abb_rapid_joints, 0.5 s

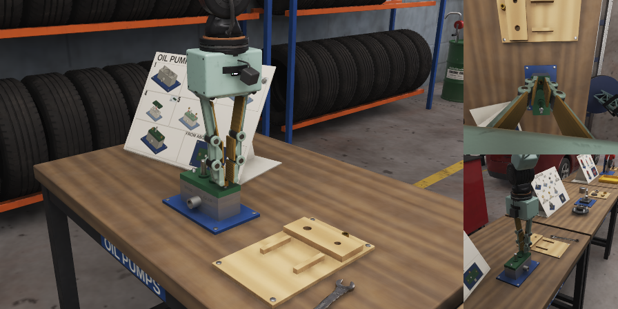R joints -18 45 104 0 32 71, 764 235 106, 0 0 -100, -80 -60 0, 18. Torso joints 163. Base. Camera 873 -644 467, -10 93 -34, 99 11 -1
MoveAbsJ [-17.7,44.6,104.0,0.0,31.6,70.9], vmax, fine, tool0;
g_MoveTo 18.1;
Set_torso [163.0];
Set_base [0.0,0.0,0.0];

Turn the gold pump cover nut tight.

MoveAbsJ [-17.7,44.7,104.0,-0.2,31.5,24.8], vmax, fine, tool0;
Set_base [0.1,0.0,0.0];
